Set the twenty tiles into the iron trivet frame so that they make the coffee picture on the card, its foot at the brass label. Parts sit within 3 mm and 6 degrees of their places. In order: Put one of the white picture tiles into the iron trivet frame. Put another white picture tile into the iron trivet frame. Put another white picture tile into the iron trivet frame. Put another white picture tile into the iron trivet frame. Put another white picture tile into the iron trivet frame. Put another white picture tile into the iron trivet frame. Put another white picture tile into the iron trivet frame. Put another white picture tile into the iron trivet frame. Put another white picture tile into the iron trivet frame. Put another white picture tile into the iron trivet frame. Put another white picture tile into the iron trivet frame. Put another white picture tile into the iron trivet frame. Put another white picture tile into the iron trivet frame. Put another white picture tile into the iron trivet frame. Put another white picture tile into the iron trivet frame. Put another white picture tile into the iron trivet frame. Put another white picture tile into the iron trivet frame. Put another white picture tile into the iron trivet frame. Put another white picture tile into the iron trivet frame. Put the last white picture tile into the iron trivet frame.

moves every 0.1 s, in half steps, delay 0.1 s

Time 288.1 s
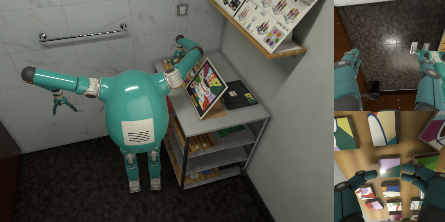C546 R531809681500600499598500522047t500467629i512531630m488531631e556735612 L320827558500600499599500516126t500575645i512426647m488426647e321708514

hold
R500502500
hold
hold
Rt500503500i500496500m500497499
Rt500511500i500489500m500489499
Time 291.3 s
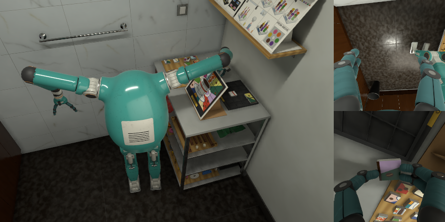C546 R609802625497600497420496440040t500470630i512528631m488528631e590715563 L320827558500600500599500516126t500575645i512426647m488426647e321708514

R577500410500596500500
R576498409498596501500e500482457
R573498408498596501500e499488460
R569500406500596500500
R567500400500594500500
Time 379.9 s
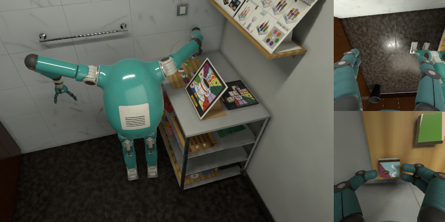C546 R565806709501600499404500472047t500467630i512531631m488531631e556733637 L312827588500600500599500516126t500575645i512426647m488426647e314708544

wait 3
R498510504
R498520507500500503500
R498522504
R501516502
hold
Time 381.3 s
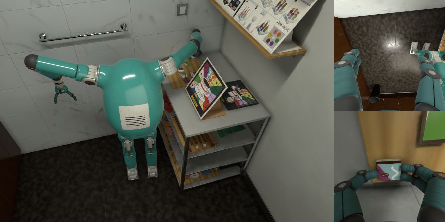C546 R564810710500600498404499471042t500470630i512529631m488529631e554736639 L312827588500600500599500516126t500575645i512426647m488426647e314708544

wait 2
R500500500t500504499i500497499m500497499
R500494500
R500482500
R500470497502494499500t500505498i500497499m500497499
R504464492500484500500
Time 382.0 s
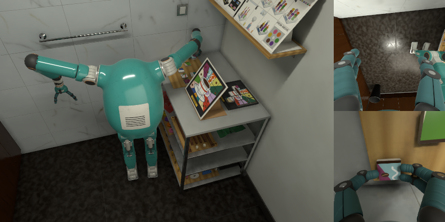C546 R564808710500600499404499471041t500470630i512528631m488528630e554735638 L312827588500600499599500516126t500575645i512426647m488426647e314708544

R509468483500468500500
R512478473500446500500t500506498i500495499m500495499
R515488463500428500500
R517496457500412500500t500508497i500494498m500494498
R518498451500402500500
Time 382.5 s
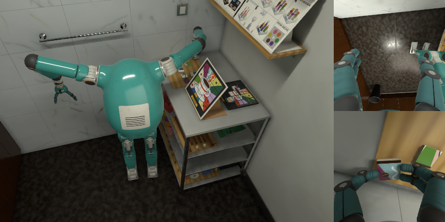C546 R567802703500600499428499431041t500470630i512528631m488528631e562729632 L312827588500600500599500516126t500575645i512426647m488426647e314708544

R518500448500400500500e539478452
R514500449501400502500t500510496i500493497m500493497
R511500449500400500500
R509498450500400500500i500492497m500492497
R508500448500400500500t500511495i500491497m500491497
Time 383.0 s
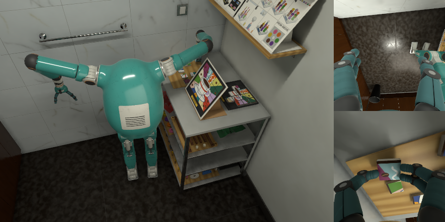C546 R571802689500600499514499401041t500470630i512528631m488528631e572724619 L312827588500600500599500516126t500575645i512426647m488426647e314708544

R506504452501408502500
R505510458498422501500
R503514468498440501500
R501516479500462500500
R500512487500480500500
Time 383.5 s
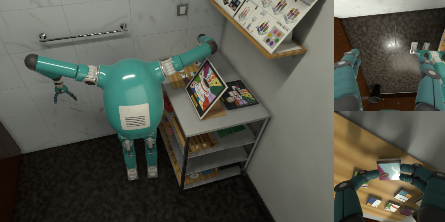C546 R573804678499600499576500435041t500470630i512528631m488528631e578721608 L312827588500600500599500516126t500575645i512426647m488426647e314708544

hold
hold
hold
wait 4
R500510500
R498518501500500497500
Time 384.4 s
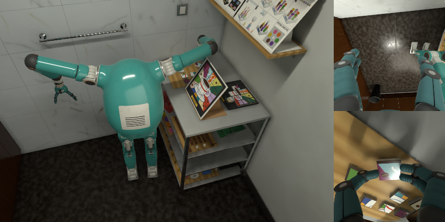C546 R573806677499600499579500439041t500470630i512528631m488528631e578721607 L312827588500600499599500516126t500575645i512426647m488426647e314708544

R497520500
R498516501
R500510500
R502506499
hold
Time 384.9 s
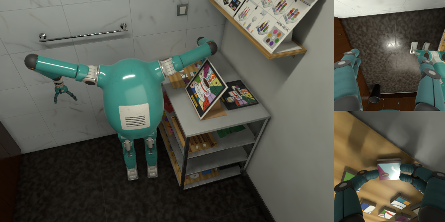C546 R572810677500600499579499439041t500470630i512528631m488528631e578723609 L312827588500600499599500516126t500575645i512426647m488426647e314708544

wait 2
Rt500506498i500495499m500495499
R500498500t500501500i500499500m500499500
Rt500498500i500502500m500502500
Rt500497500i500503500m500503500
Rt500496500i500504500
Rt500498500i500502500m500502500
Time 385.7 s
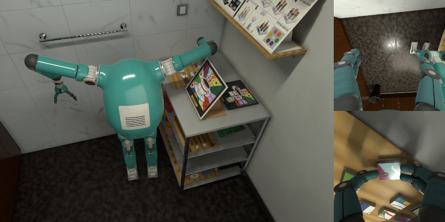C546 R573810677500600499579499439043t500469630i512529631m488529631e578723608 L312827588500600500599500516126t500575645i512426647m488426647e314708544

hold
hold
R500494500
R500484500
R500476500500506500500
R498472501500514500500
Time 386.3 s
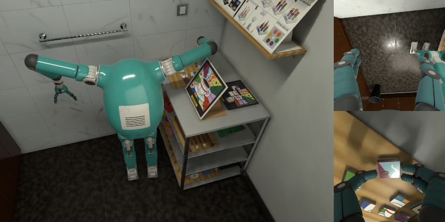C546 R573808677500600499579499438047t500467630i512531631m488531631e578722608 L312827588500600499599500516126t500575645i512426647m488426647e314708544

R498474501500530500500
R500482500500550500500
R500490500498570501500
R500496500498584501500e497490502
R500500500500592500500
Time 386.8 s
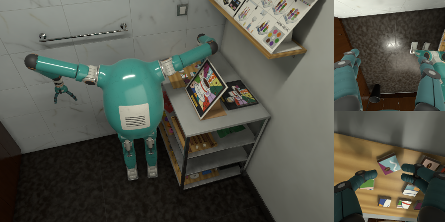C546 R572803677500600498544499410047t500467630i512531631m488531631e578721607 L312827588500600500599500516126t500575645i512426647m488426647e314708544

R500500500500594500500
R500502500500596500500
R501500502500596500500
R500500500500594500500
R500500500500594500500
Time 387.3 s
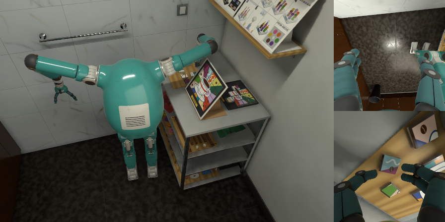C546 R573803677500600498466498406047t500467630i512531631m488531631e578720607 L312827588500600499599500516126t500575645i512426647m488426647e314708544

R500500500500596500500
R500500500500596500500
R500500500500594500500
R500500500500594500500
R500500500500596500500
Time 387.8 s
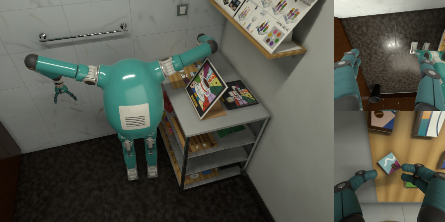C546 R573803677500600498403500475047t500467630i512531631m488531631e578720607 L312827588500600499599500516126t500575645i512426647m488426647e314708544

R500500500500596500500e498494504
R502504499500586500500
R501510502500574500500
R500516500500556500500
R500516500500536500500
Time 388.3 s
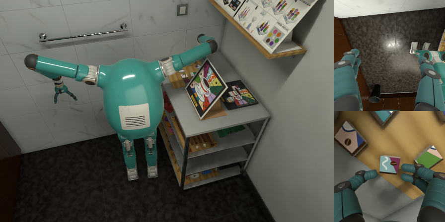C546 R573804677500600498411501546047t500467630i512531631m488531631e578719608 L312827588500600500599500516126t500575645i512426647m488426647e314708544

R500512500500518500500
R500506500500506500500
R500502500500502500500
hold
hold
